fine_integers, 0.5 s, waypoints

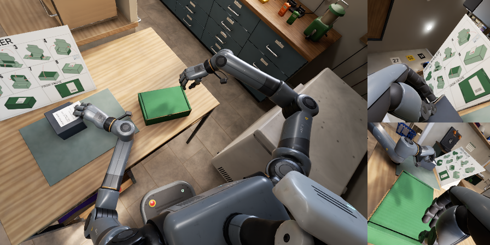R 600 -176 944, 3 11 -99, 23 97 11, 14, tips 17 32 124, 25 62 124, 6 62 125, -14 63 121. L 622 311 888, 53 60 -59, -40 -44 -80, 0, tips 17 -42 122, 24 -58 124, 6 -58 124, -13 -57 121. Base. Camera 172 162 1645, 32 -32 -89, -35 -91 20
60045,-17588,94424,3566,31021,1713,1379,1671,3183,12384,2486,6190,12438,560,6236,12495,-1398,6275,12142,62187,31136,88815,-20890,7988,-3940,0,1693,-4168,12246,2446,-5761,12422,560,-5778,12408,-1341,-5651,12140,0,0,0

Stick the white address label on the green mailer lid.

60066,-17593,94415,3568,31023,1714,1425,1661,3192,12385,2483,6269,12468,560,6228,12498,-1352,6272,12143,62028,31727,92815,-20926,7992,-3929,0,1792,-5291,11834,2346,-4885,12085,560,-5414,12228,-1341,-5267,11990,-2,0,-4
